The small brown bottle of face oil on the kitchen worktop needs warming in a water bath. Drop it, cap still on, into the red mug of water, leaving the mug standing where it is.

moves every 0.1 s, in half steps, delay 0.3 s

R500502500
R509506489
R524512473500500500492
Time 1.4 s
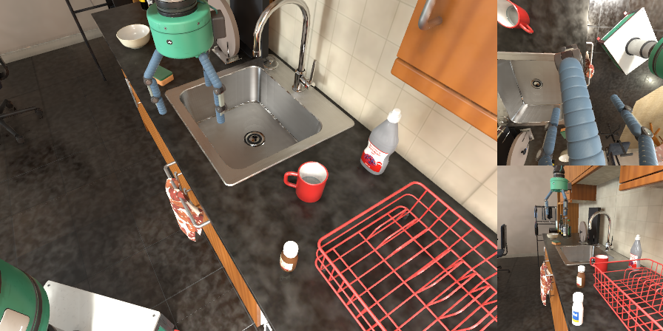C551 R473599371500600500475500403128e371482308

R540518455
R554524440500500500480
R561530429
R566534424500500500487
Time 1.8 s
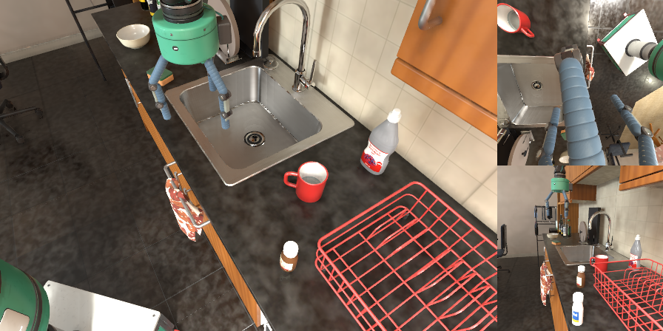C551 R478601366500600500475500403120e374483307

R566536424
R568538426498500498487
R566544425
R564546425498500498488
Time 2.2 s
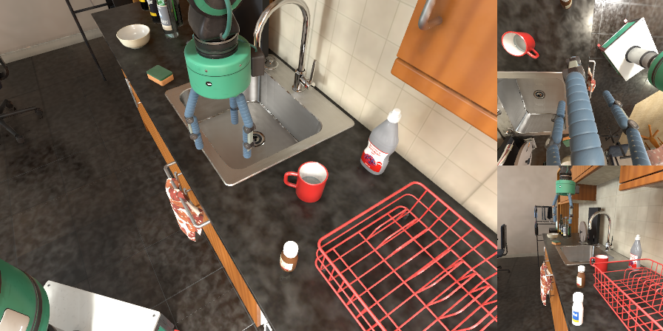C551 R492608350499600501475501403096e383486304

R563550427
R561556431498500498489
R558564435
R554570438
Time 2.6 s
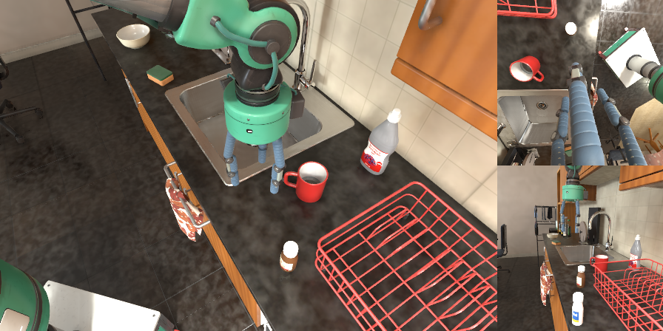C551 R506617333499600501475500403073e395492301

R545572449
R530570465
R517560480
R507546491
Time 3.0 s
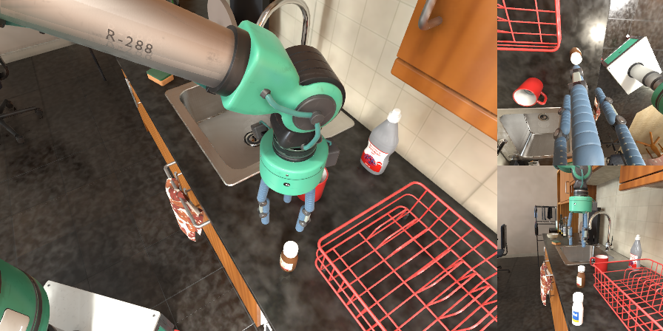C551 R518632320499600500475500403063e407500298

R502530498
hold
hold
hold
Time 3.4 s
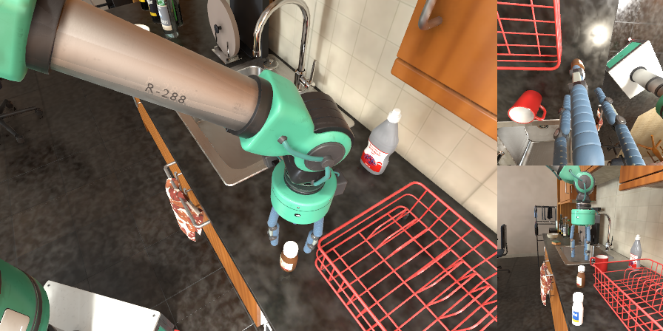C551 R520642317499600500475500403063e412504297

hold
hold
R500502500
R500504500
hold
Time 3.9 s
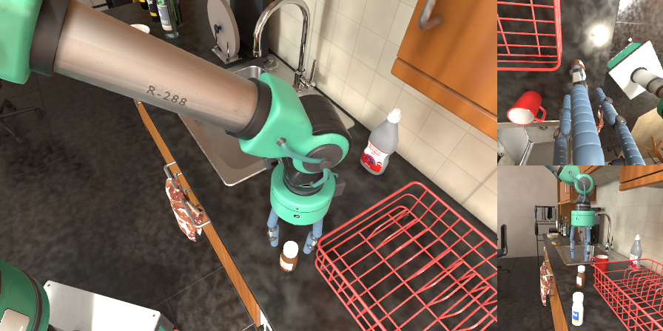C551 R520642317500600500475500403063e412504297

hold
R500504498500500500495
R500516498
R500532496500500500488
R500542496
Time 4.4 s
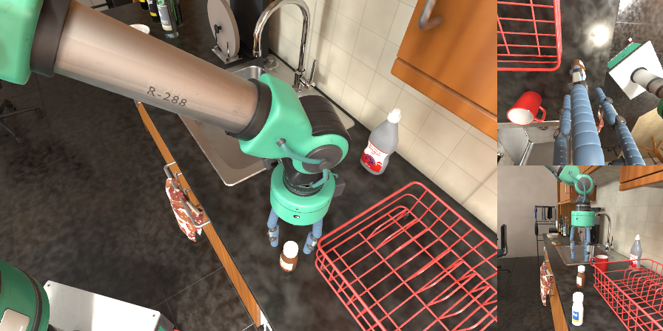C551 R520642317500600500475500403063e412504297

R500544498
R502540500
R500534500
R498524500
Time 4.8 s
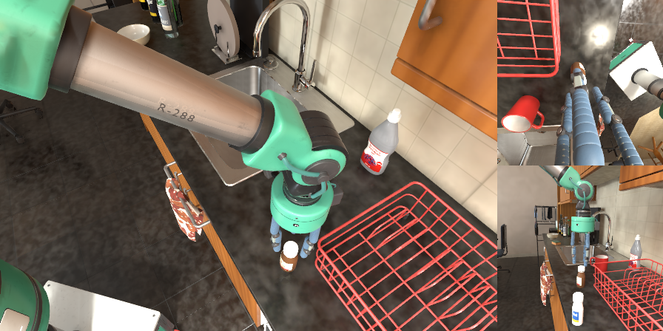C551 R521650317500600500475500403051e415507298

R498516500
R500510500
hold
hold
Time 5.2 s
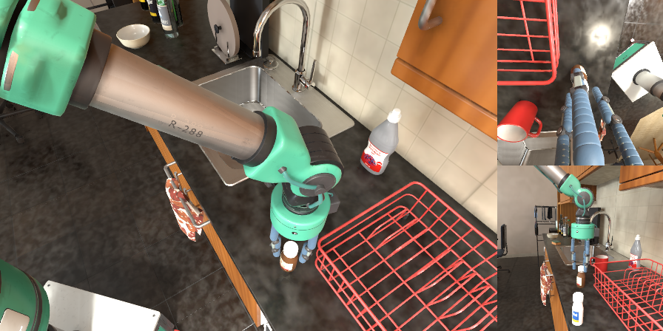C551 R521656317500600500475500403051e417510298

R500500500500500500469
hold
R500502500
hold
hold
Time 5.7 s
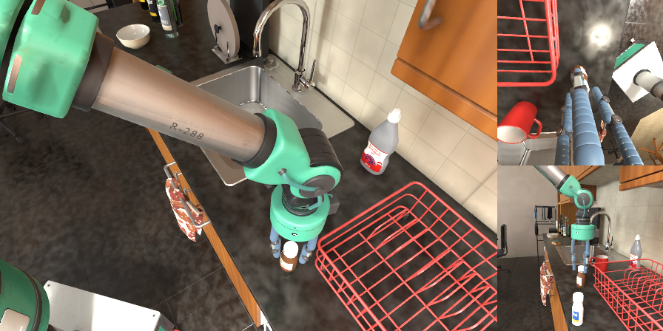C551 R521656317500600500475500403051e417510298

hold
hold
hold
hold
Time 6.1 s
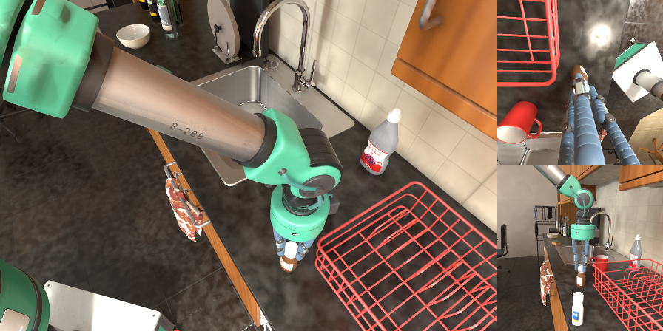C551 R521656317500600500475500403030e417510298

hold
R500484500
R500462500
R500438500
R501422504
R506414515
R512412532
R520428553
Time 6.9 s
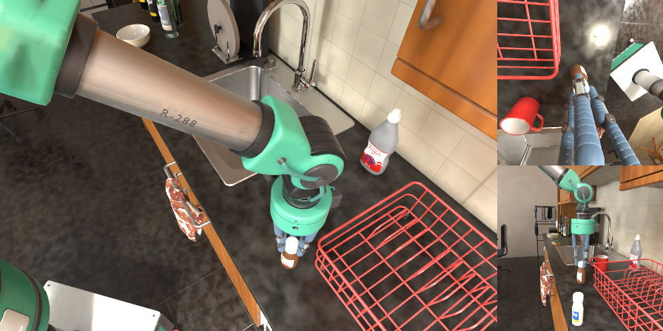C551 R521646317500600500475500403030e413505297

R527446572
R532470587
R535486593
R537496595
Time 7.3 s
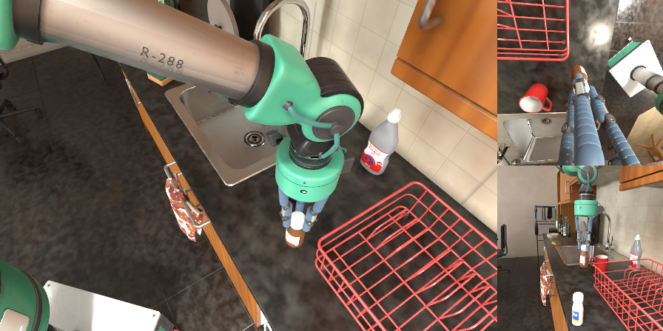C551 R524628326500600500475500403030e411502302

R535500593
R535506591
R533508589
R529512576
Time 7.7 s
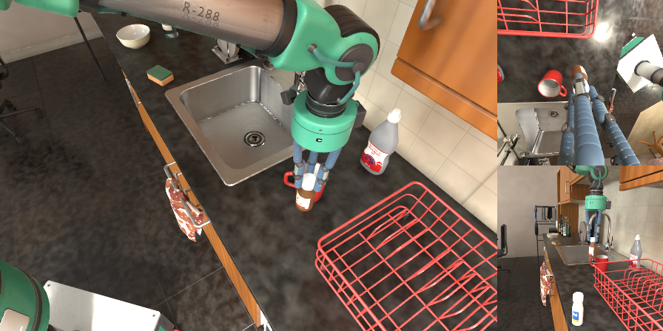C551 R532625346499600499475499403030e419510312

R523512561
R517510544
R512508530
R504504515
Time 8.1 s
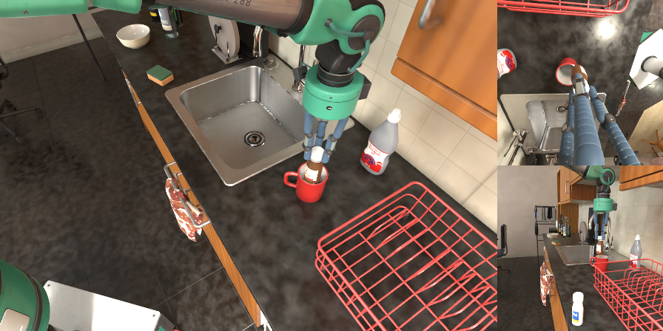C551 R539627364499600499475499403030e425519321

hold
R498502500
hold
hold
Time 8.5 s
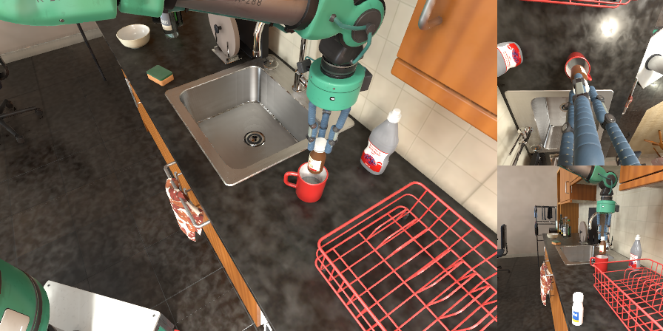C551 R541628370500600500475500403030e427521323

hold
R500514500
R500530500
R498546500
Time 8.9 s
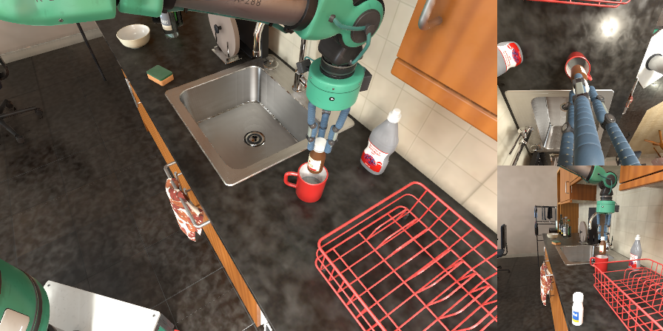C551 R541628370500600500475500403030e427521323

R498552500
R500558500
R500562500
R498558500
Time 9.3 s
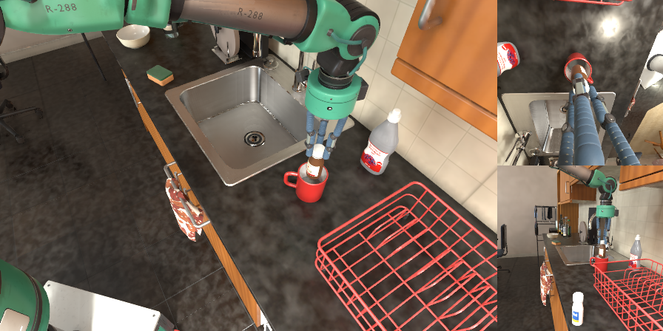C551 R540637370500600500475500403030e428524323

R500546500
R500538500
R500534498
R498522500
